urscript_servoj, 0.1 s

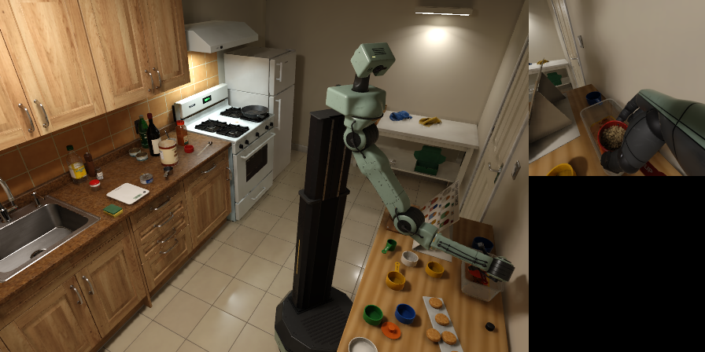R joints -23 37 54 51 -93 -40, 527 395 1035, -59 14 -80, 21 98 1, 40, tips 20 14 149, 20 93 150, 8 54 76, -14 51 68. Torso joints 821. Base. Camera 1057 -873 2085, -78 35 -52, 40 92 1
servoj([-0.3981, 0.6544, 0.9364, 0.8888, -1.6296, -0.6977])
rq_move(166)
set_thumb([0.020, 0.014, 0.149])
set_index([0.020, 0.093, 0.150])
set_middle([0.008, 0.054, 0.076])
set_ring([-0.014, 0.051, 0.068])
set_torso([0.821])
set_base([0.000, 0.000, 0.0000])

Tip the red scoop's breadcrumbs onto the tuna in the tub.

servoj([-0.4009, 0.6504, 0.9428, 0.8904, -1.6223, -0.6968])
rq_move(200)
set_thumb([0.021, 0.035, 0.146])
set_index([0.022, 0.073, 0.147])
set_base([0.000, 0.000, -0.0003])
